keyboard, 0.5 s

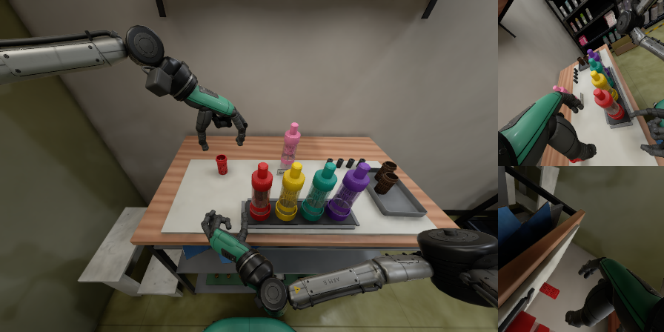R -57 424 258, 0 12 99, -100 0 0, 73, tips 15 2 124, 23 91 126, 6 91 125, -10 40 66, -21 39 60. L -64 233 347, 1 100 1, -95 1 -32, 70, tips 15 -4 125, 23 -89 125, 6 -89 125, -10 -40 66, -22 -39 59. Base. Head 0 38. Camera 521, 0 67 74, 100 -1 0

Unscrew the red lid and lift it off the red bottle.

R> x1 L> x1 B 0 1 -0.1
